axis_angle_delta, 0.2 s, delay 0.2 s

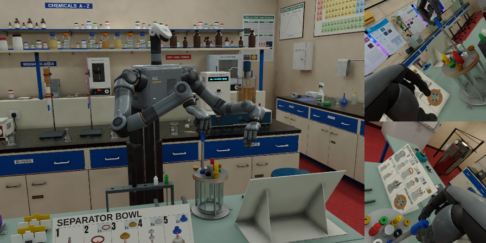R 568 -116 387, 0 0 -100, 99 12 0, 3, tips 16 33 123, 25 61 125, 6 45 63, -14 43 57. L 590 185 281, 17 -30 -94, -47 81 -35, 19, tips 16 -22 123, 26 -71 125, 6 -44 74, -13 -41 66. Base. Camera 1611 -1080 730, -76 62 -20, 63 77 -2

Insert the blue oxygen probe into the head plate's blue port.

right position: -0.1 0.0 -0.9; gripper: 0.0; thumb: 0.5 2.1 -0.7; index: -0.2 -2.1 -0.9; middle: 0.0 0.0 0.0; ring: 0.0 0.0 0.0
left position: 0.0 0.0 0.0; thumb: 0.0 0.0 0.0; index: 0.0 0.0 0.0; middle: 0.0 0.0 -0.1; ring: 0.0 0.0 0.0
base: 0.0 0.0 0.0
